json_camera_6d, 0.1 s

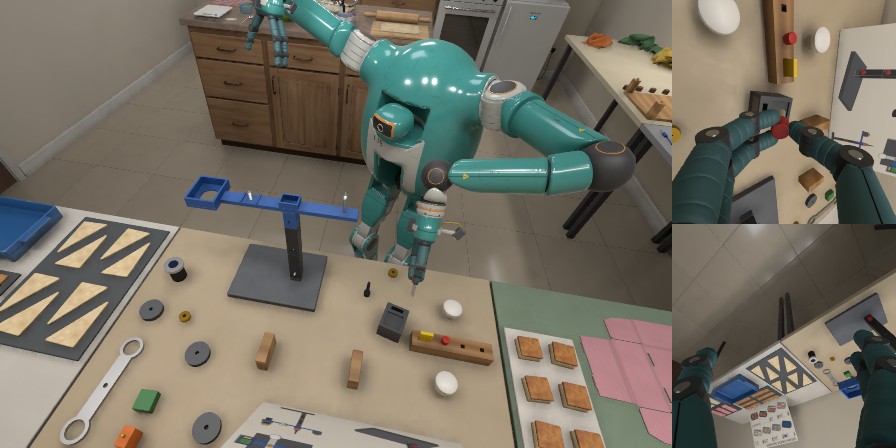R -194 -466 909, -23 79 57, 70 54 -47, 126, tips 0 -75 146, 12 74 147, -12 74 147. L 188 121 781, -14 96 23, -21 20 -96, 7, tips 0 12 145, 12 -12 146, -12 -13 146. Base. Camera 805, 4 -68 -73
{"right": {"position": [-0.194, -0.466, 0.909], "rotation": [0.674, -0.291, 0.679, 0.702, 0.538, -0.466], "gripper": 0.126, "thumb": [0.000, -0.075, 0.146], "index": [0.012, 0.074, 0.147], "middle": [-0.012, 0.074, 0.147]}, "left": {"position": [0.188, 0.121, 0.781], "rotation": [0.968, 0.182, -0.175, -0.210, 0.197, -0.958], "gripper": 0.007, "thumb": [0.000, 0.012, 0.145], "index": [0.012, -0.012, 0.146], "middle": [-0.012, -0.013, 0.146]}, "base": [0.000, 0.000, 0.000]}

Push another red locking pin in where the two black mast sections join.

{"right": {"position": [-0.195, -0.466, 0.909], "rotation": [0.674, -0.291, 0.679, 0.702, 0.538, -0.467], "gripper": 0.126, "thumb": [0.000, -0.075, 0.146], "index": [0.012, 0.074, 0.147], "middle": [-0.012, 0.074, 0.147]}, "left": {"position": [0.141, 0.092, 0.804], "rotation": [0.925, 0.173, -0.338, -0.344, 0.006, -0.939], "gripper": 0.000, "thumb": [0.000, 0.003, 0.141], "index": [0.012, -0.005, 0.143], "middle": [-0.012, -0.005, 0.144]}, "base": [0.000, 0.000, 0.000]}
